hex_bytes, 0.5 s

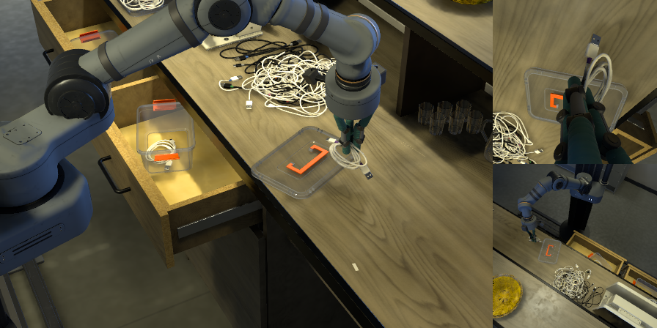R 179 945 1244, 6 96 27, 15 26 -96, 8. Base. Camera 1235, -2 62 78, 100 3 0

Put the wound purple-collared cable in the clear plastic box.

800800800800800800FE582087F846
